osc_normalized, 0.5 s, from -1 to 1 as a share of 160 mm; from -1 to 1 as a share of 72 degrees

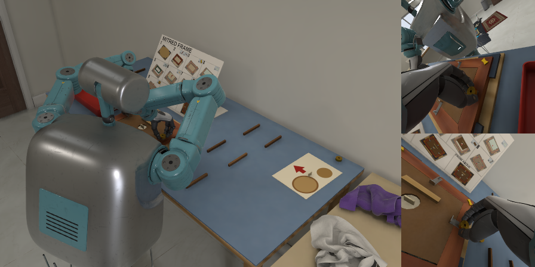R 469 9 51, 0 1 -100, 87 -48 -1, 19, tips 16 30 124, 24 63 126, 7 63 125. L 565 253 51, 0 -1 -100, 86 51 -1, 18, tips 16 -30 124, 24 -64 126, 6 -63 125. Base. Camera -614 -684 973, 73 35 -58, 44 -90 0

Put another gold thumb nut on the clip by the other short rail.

[0.010, 0.005, 0.018, 0.001, -0.003, 0.662, 0.46, 0.000, -0.039, 0.005, 0.005, 0.031, 0.005, 0.000, 0.030, 0.004, -0.004, -0.008, 0.021, 0.002, 0.001, 0.661, 0.50, 0.002, 0.029, 0.005, 0.003, -0.024, 0.002, 0.000, -0.021, 0.003, 0.000, 0.000, 0.000]
